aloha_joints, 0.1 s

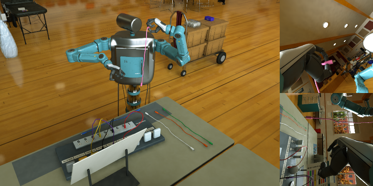R joints 85 52 -81 131 35 -40 10, 481 -65 379, 74 14 -66, 11 94 32, 29, tips 16 17 107, 16 77 108, 6 44 74. L joints 88 35 -22 85 143 -70 -27, 373 138 738, -16 -88 -45, 8 44 -89, 1, tips 17 -34 106, 23 -55 107, 7 -45 63. Torso joints 390. Base. Camera 2016 228 1244, -84 -7 -53, -8 100 0
[1.534, 0.615, -0.382, 1.486, 2.492, -1.224, -0.464, 0.01, 0.017, -0.034, 0.106, 0.023, -0.055, 0.107, 0.007, -0.045, 0.063, 1.480, 0.909, -1.415, 2.285, 0.608, -0.699, 0.173, 0.30, 0.016, 0.017, 0.107, 0.016, 0.077, 0.108, 0.006, 0.044, 0.074, 0.390, 0.000, 0.000, 0.000]

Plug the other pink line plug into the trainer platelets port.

[1.675, 0.567, -0.404, 1.356, 2.468, -1.253, -0.421, 0.00, 0.020, -0.048, 0.099, 0.021, -0.043, 0.100, 0.007, -0.045, 0.063, 1.537, 0.764, -1.436, 2.292, 0.589, -0.769, 0.097, 0.30, 0.016, 0.017, 0.107, 0.016, 0.077, 0.108, 0.006, 0.044, 0.074, 0.390, 0.000, 0.000, 0.000]
